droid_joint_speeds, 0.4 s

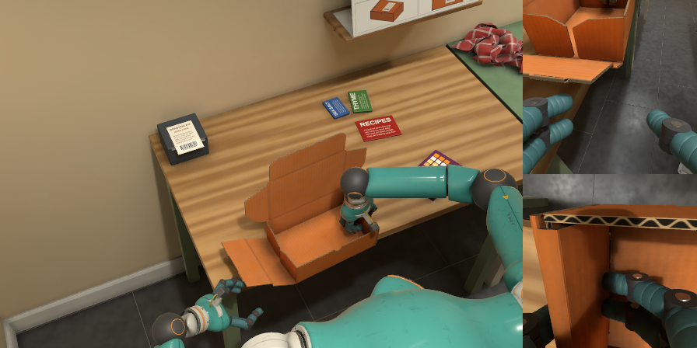R joints 86 31 -81 84 69 -84 -40, 513 -63 26, 17 -17 -97, -38 90 -22, 3, tips 0 -20 147, 12 1 142, -12 -1 141. L joints -13 33 17 124 89 -69 25, 321 256 52, 46 -74 -49, -87 -48 -8, 60, tips 0 39 146, 12 -38 146, -12 -38 147. Torso joints 473. Base. Camera -388 298 1364, 64 -8 -77, -14 -99 -2

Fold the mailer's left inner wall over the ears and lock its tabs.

[0.00, 0.00, 0.00, 0.00, 0.00, 0.00, 0.00, 1.00, 0.000, 0.000, 0.000, 0.000, 0.000, 0.000, 0.000, 0.000, 0.000, 0.06, -0.14, -0.20, 0.27, -0.38, 0.23, 0.06, 0.52, 0.000, 0.000, 0.000, 0.000, 0.000, 0.000, 0.000, 0.000, 0.000, 0.000, 0.000, 0.000, 0.000]
